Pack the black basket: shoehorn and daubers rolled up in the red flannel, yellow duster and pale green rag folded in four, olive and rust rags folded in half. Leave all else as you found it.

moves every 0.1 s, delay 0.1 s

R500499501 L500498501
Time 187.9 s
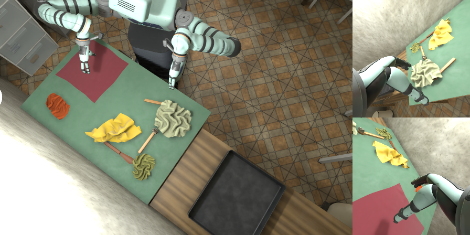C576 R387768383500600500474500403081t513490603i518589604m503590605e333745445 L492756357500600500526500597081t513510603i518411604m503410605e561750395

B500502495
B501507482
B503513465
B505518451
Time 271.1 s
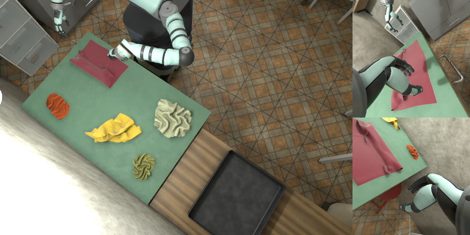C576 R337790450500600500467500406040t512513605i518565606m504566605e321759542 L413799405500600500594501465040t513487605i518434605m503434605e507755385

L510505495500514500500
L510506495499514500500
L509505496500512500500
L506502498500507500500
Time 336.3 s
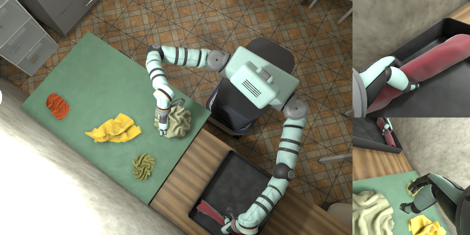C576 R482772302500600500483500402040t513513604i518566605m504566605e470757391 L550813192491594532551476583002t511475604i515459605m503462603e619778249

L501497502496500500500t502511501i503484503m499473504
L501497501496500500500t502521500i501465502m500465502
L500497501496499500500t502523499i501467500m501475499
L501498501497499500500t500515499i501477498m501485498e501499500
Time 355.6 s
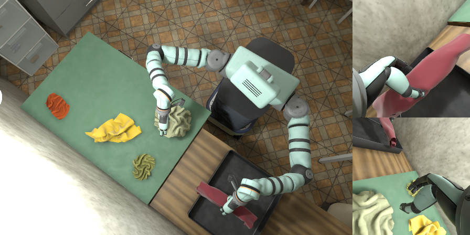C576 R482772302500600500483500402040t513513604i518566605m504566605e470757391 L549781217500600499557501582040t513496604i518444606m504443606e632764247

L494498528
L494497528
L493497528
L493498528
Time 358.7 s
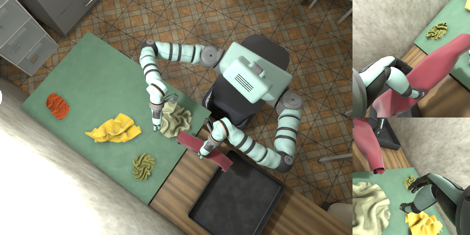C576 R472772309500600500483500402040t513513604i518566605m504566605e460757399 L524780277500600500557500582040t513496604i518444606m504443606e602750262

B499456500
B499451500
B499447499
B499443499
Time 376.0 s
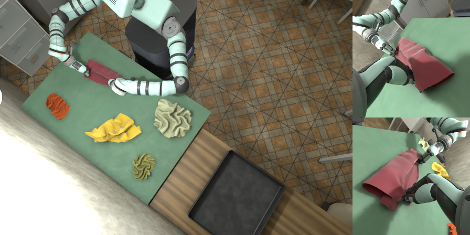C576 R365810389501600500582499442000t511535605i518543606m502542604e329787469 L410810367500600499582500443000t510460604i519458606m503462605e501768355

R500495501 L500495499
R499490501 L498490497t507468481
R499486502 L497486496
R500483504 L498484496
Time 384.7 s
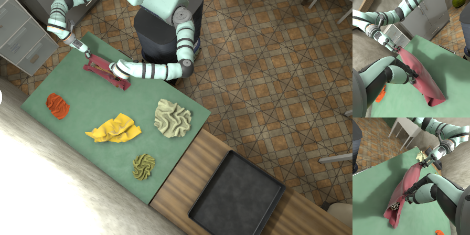C576 R375785406500600500582500443000t511536605i518543606m501542604e342771482 L418785378500600500582500443000t511456603i520457606m503462605e506757372

R504500507499500501500 L505500506499500501500
R508502512497500502500 L509502511497500502500
R511503515496500503500 L511503515496500503500
R512504516496500503500 L512504516496500503500
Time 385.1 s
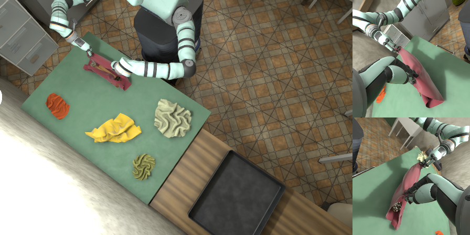C576 R378786410498600496582500443000t511536605i518543606m501542604e340772486 L421786382497600496582500443000t511456603i520457606m503462605e511758372

R512504516496500503500 L513505516496500503500
R511506517497500503500 L513507516496500503500
R511508516496500503500 L512508515496500503500
R510510515495500503500 L511510515495501503500
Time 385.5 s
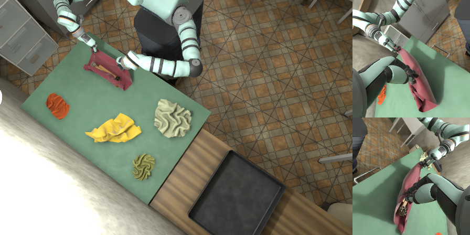C576 R383789416493599490582500443000t511536605i518543606m501542604e338774492 L426790388492599490582501443000t511456603i520457606m503462605e518759373

R510512515495500504500 L511511514495501503500
R509512514495500504500 L510512513495500503500
R509513513495500503500 L510513512495500503500
R508514513495500504500 L509514511495500504500
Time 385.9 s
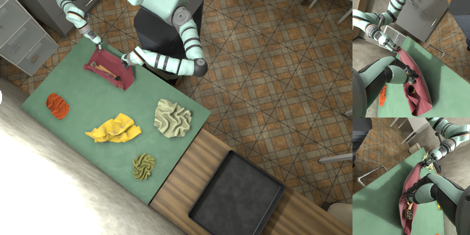C576 R387795422487597482582500442000t511536605i518543606m501542604e336778499 L430795394487597482582500443000t511456603i520457606m503462605e524760374

R507515513495500504500 L508515511495500504500t507473483
R507515512495500503500 L509515511495500503500
R507516511495500504500 L508515510495500503500
R506516510495500504500 L507515509495500503500
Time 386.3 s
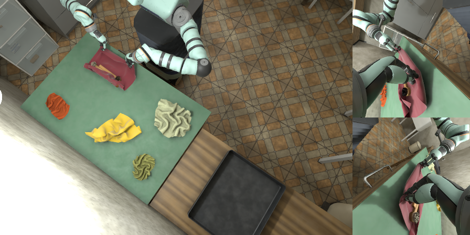C576 R390802426482595474582500442000t511536605i518543606m501542604e336782504 L432802398482595474582500443000t511455602i520456606m503462605e529762375

R504513508496500503500 L507513507495500503500
R503510506497500502500 L506510506496500502500
R502505504
hold
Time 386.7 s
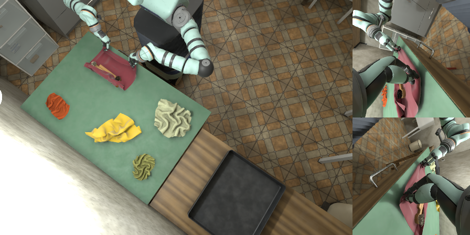C576 R391807428479593470582500442000t511536605i518544606m502542604e336785507 L434807400479593469582500443000t511455602i520456606m503462605e531764375

R501499501500500501500 L501499501500500500500
hold
hold
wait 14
R501498504500497500500 L503499502500503500500
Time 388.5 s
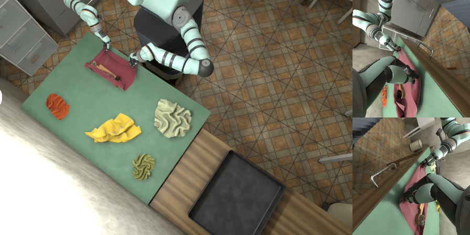C576 R391807428478593470582500442000t511536605i518544606m502542604e336785507 L434807400478593469582500443000t511455602i520457606m503462605e531764375

R501498506500493499500t506529484i497479489m502494496 L505499503501506500500t506479488i495522489m502507495
R502499507501492499500t503512494i499493496m502501499 L506499503501507499500t504497497i497507496m501498498
R502499507501493500500t502494499i499507500m502508501 L506499504501508499500t503514502i498495499m500489501
R501499507501493500500t502489500i499508499m501510502 L505499504501508499500t503518502i499489500m501487501e501497501
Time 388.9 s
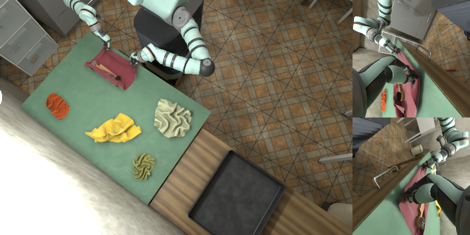C576 R392807430482593468587500450000t511537604i519546606m502544604e336785509 L436807401476593472577500436000t510454601i520455606m502460604e533764376

R502499507501492499500t501487501i499508499m501510502 L505498503501507499500t503524504i498491499m501490501e501497501
R502499507501492499500i500505499m501505501 L506498504501507499500t502527505i497494499m501488502
R502499507501493500500t500497500i500502500m500501500 L506499504500507499500t500511501i498499499m501495500
R502499504501496500500i500499500 L503499502500505500500t499501500i500501500m500498500
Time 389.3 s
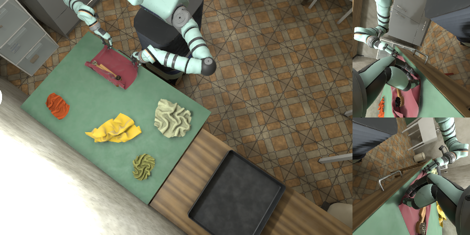C576 R393807433486594468592500460016t513525604i518554605m504554606e336786511 L438807403475594476569500428018t514477605i518445605m504448605e534763377

Rt500501500 Lt499496500
hold
R501498501m500499500 Li500501500
R500497502t500503500i500499500 L501497501500499499500t500503500i500497500m500496500
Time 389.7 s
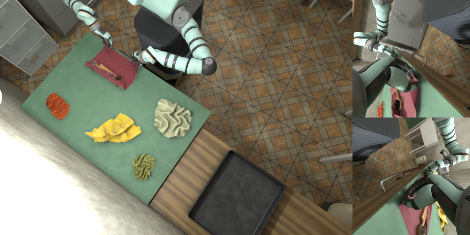C576 R393807434487594468593500463014t513526604i518552605m503553605e336786511 L439807403474594477567500425015t513475605i518447605m503447605e534763377

R496494504504502498500t500500499i500502500m500502500 L505494498503498496500t500509500i500491500m500491500
R491490505508504496500t500493500i500507500m500507500 L508490494506496494500t500510500i500490500m500490500
R487486503510506496500t500488500i500511500m500511500 L508487490508494493500
R486484500510508495500 L505485488508492493500
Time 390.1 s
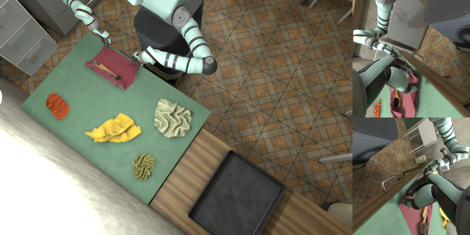C576 R390805435490597476591500459020t513523604i518556605m503556605e335781512 L441805401481597482570500429032t513483605i518438605m503438605e536761377

R486484495509511495500 L501483486508489494500
R487484491508513495500 L498483486507487494500
R487483490507514495500 L496483486507486495500
R487483490506514496500 L495483486507486496500
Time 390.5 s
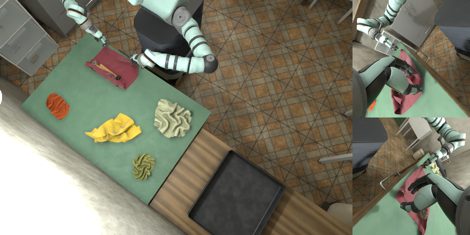C576 R384798433495599491583499444035t513515604i518563605m503563605e335775510 L441798395493599492581501442036t512485605i518436605m503436605e534758377

R487485491505513496500 L496485487506488496500
R489487492505511496500 L497487489505489496500
R494491495503506498500 L499491494
R499496499 L500496498
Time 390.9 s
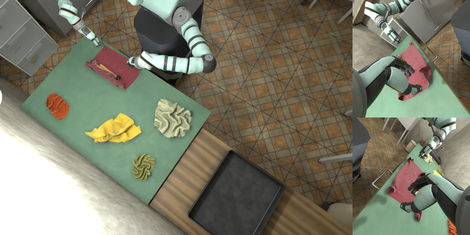C576 R379792429500600500571500430035t513515604i518563605m503564605e335771507 L440792389500600500590500457036t512485605i518436605m503436605e533756377

hold
hold
hold
hold
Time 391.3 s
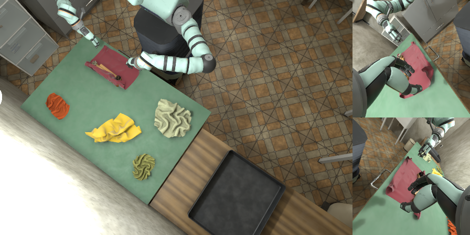C576 R379792429500600500571500430035t513515604i518563605m503564605e335771508 L440792389500600500590500457036t512485605i518436605m503436605e533756377

R501498501
R502498501
hold
L501499501500499500500
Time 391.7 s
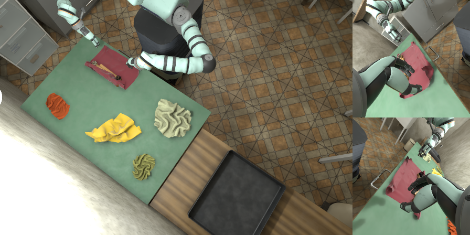C576 R379792429500600500571500430035t513515604i518563605m503564605e335771508 L440792389500600500590500457036t512485605i518436605m503436605e533756377

hold
hold
R495499495500507500500t500501500m500499500 L496499497500494500500t500494500i500505500m500505500
R491500489500513500500t501510499i500495500m500496499 L491499492500488500500
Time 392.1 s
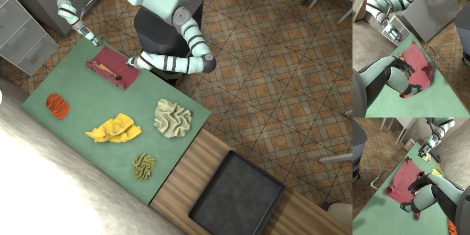C576 R379792428500600500570500429035t513515604i518563605m503564605e335771507 L440793389500600500591500459035t512485605i518437605m503436605e532756377

R489500487500515500500t500502500i500499500m500498500 L489499491500486500500t500495500i500505500m500505500
R489500487500515501500t500508499i500495499m500497499 L490500491500485500500t500495499m500501500
R490500488499514501500t499498500i500500501m500500501 L490501491500485500500t501487497i500508498m500504499
R490500488499514500500 L490501491499485500500t500501500i500501500m500501500
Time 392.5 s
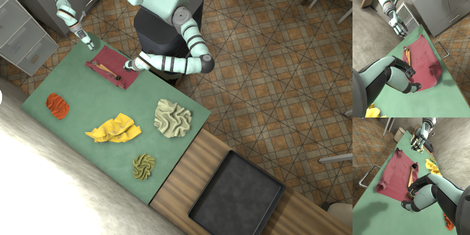C576 R374793422500600501552501415026t513521604i518560605m503560605e335770506 L435793384500600501598500480023t513478604i518442605m503441605e530756376

R490501488499515500500t500496501i500501501 L490501492499485501500
R491502489500515500500 L490501492500486501500t500506501
R492503488500515500500m500500499 L490503492500486500500
R492504487499515501500 L490505492499485500500t500501500i500499500
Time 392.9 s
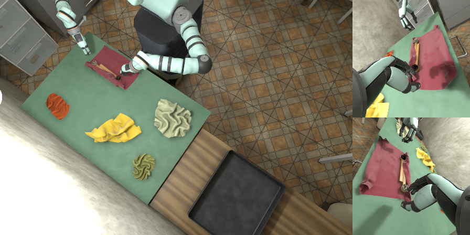C576 R369794417501600501532500405030t513518604i518560606m503561606e336770504 L430794380500600501600500502023t513478604i518443605m503443605e526756375

R492506488499514501500 L490506493499485500500e488498497
R493506488500514501500 L490506494500486501500
R494506488500514500500 L490506494500486501500
R495506490499513500500 L491505495499487500500
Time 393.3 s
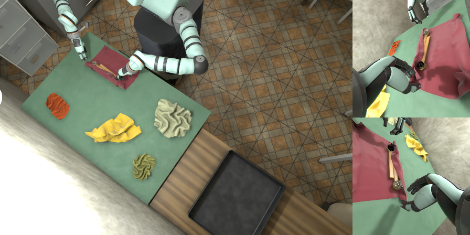C576 R366798411500600501510501401030t513518605i518560606m503561605e336771500 L425798377500600501597500525024t513479604i518442605m503443605e521755374

R497503495499508501500 L495503497499492500500
hold
hold
hold
